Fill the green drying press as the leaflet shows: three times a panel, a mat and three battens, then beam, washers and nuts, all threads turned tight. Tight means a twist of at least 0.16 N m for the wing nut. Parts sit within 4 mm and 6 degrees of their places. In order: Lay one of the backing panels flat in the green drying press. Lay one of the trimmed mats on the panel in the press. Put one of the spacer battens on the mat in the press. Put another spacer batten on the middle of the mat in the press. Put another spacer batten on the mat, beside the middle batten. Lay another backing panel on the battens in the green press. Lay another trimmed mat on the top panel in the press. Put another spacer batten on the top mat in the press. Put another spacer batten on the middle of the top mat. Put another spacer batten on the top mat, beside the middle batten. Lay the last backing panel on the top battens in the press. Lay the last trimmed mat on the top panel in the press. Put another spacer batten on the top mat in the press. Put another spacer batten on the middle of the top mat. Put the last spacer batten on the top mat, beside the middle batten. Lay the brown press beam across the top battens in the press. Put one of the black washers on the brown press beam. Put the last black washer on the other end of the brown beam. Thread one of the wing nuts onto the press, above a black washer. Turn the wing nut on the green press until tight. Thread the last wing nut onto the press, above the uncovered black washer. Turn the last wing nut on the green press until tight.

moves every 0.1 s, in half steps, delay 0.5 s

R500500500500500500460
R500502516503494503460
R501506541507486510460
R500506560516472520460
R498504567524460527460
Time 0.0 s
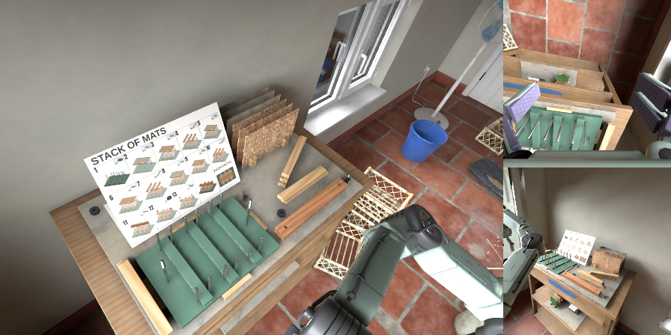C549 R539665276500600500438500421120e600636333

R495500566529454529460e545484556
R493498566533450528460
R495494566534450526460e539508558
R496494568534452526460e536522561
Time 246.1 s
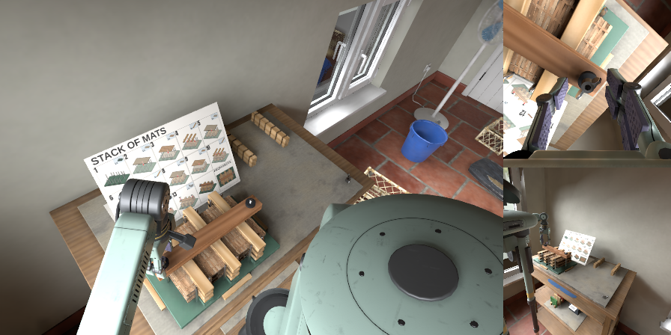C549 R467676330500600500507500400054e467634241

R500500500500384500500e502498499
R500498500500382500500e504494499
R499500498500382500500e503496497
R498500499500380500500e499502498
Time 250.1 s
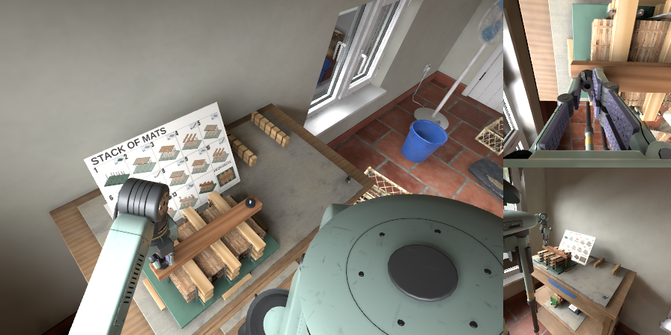C549 R466676329500600500587500549015e459644244

R502500501500620500500e500498500
R502500501499624498500e500500500
R502500501500622500500e499502502
R504500501500618500500e496506501
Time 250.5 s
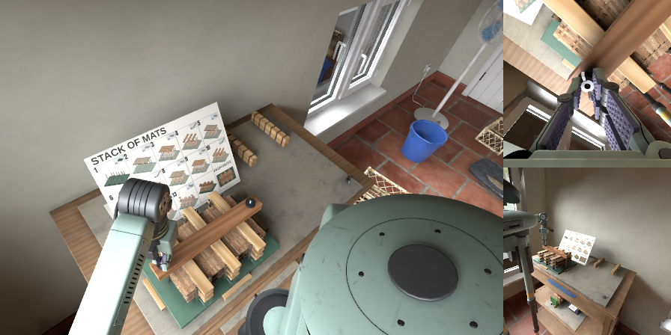C549 R466676329500600500589500455015e460644244

R504500499499622498500e497504503
R504500499500622500500e504496499
R504500499500620500500e503496497
R504500499500620500500e497504503
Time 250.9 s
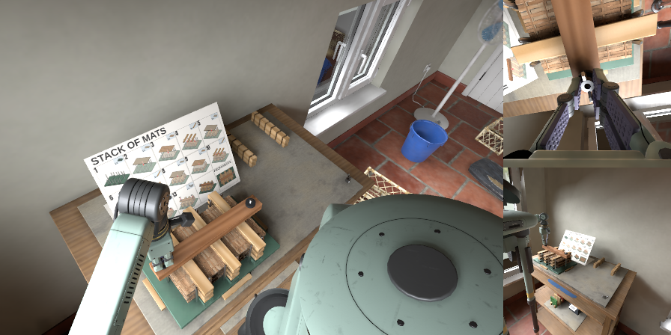C549 R466676329500600500520500402015e460644244

R501500498500622500500e495508504
R501500498498622501500e482526511
R501500498498594501500
R501500498500546500500
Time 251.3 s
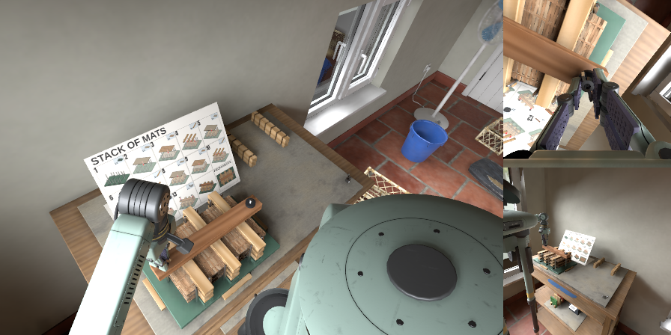C549 R467676330500600500436500423015e459644244

hold
hold
R501500498500500500538
hold
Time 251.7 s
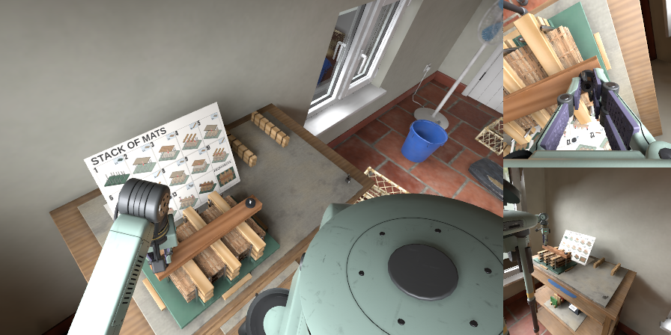C549 R467676329500600500401500488015e456649247

hold
hold
hold
hold
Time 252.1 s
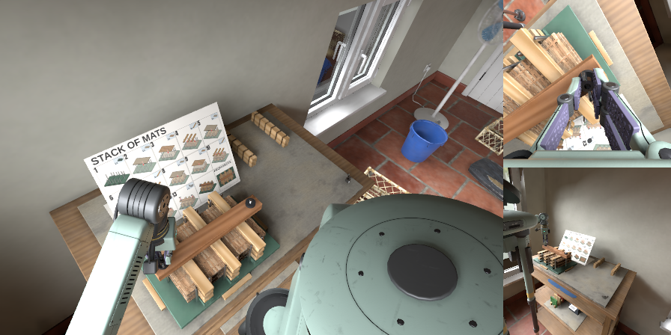C549 R467676329500600500400500490016e455651247

hold
hold
R500500500500492500500
R500500500500450500500e523462487
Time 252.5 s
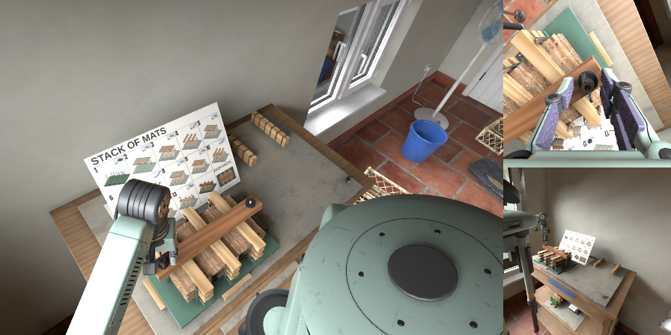C549 R467676329500600500400500490052e455651247

R501500502500404500500
R502498501500386500500e551426473
R500500500500380500500
R500500500500382500500e538454487
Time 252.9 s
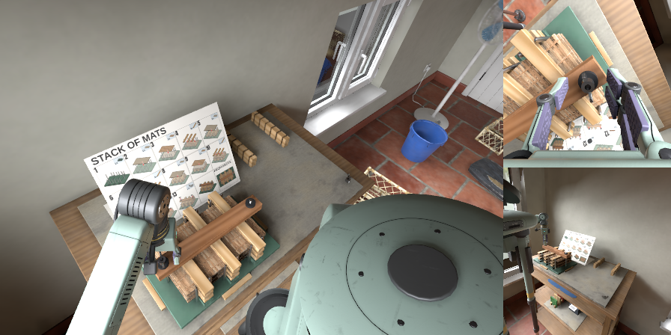C549 R467676329500600500401500483053e456650247

R500500500500378500500e515482496
R498498501502382499500e500502500
R498500501502378499500e498504499
R498500501500382500500e498502501
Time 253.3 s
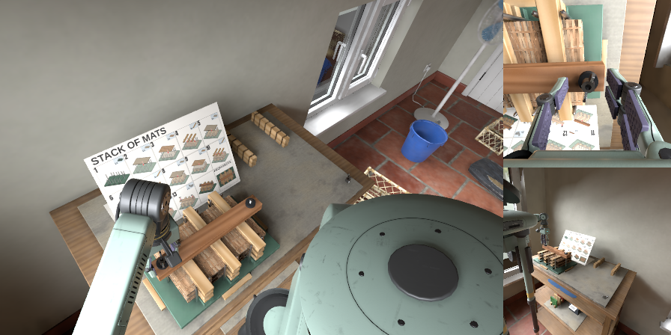C549 R467676329500600500438500421053e466635242

R498500501500382500500e496504501
R498500501500380500500e496504501
R500500500500382500500e500500500
R500500500500382500500e504496499
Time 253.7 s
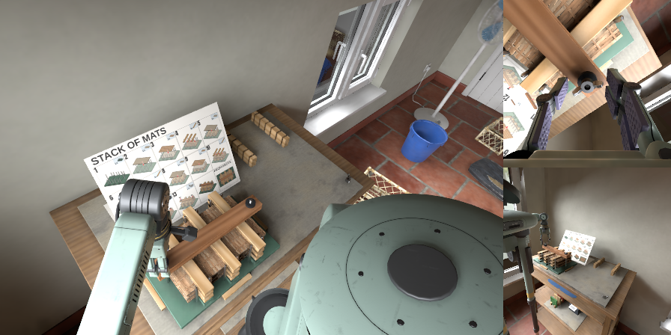C549 R467676330500600500524500403053e468633241

R500500500500380500500e498504501
R499500498500380500500e498504501
R498500499500378500500e501498498
R500500500500380500500e506492498
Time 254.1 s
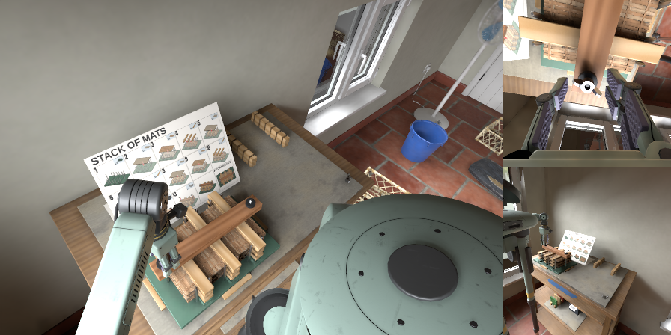C549 R467676330500600500591500458053e467634241

R500500500500380500500e500500500
R499500498500382500500e500504500
R499500498500382500500e502500499
R502500499500380500500e504496499
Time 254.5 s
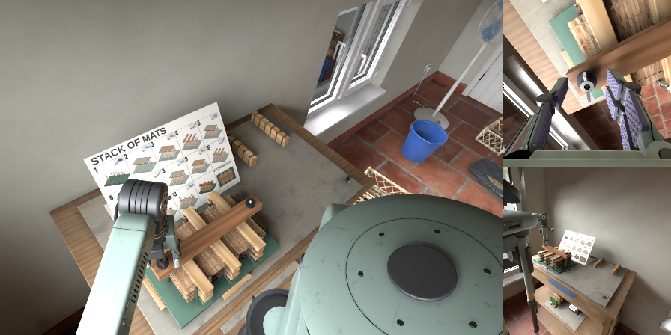C549 R466676329500600500590500545053e467633241

R502500499500378500500e500498500
R500500500500378500500e498502501
R500500500500380500480e498502501
R502500499500380500500e520478497
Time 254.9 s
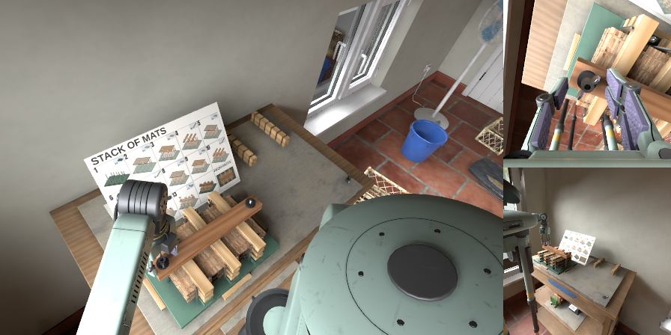C549 R466676329500600500522500597053e468633241

R502500499500390500460e534462495
R502500499500428500460e522474498
R500500500500472500460
hold
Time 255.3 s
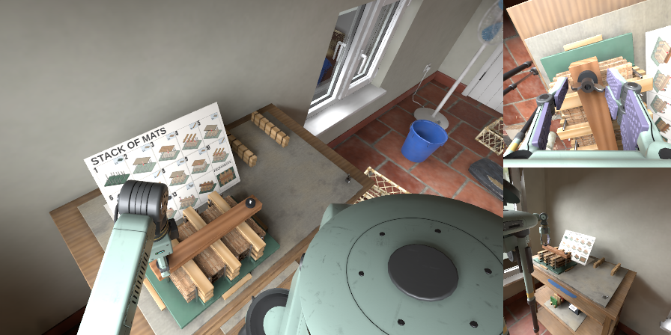C549 R466676329500600500437500577053e468633241

hold
hold
hold
hold
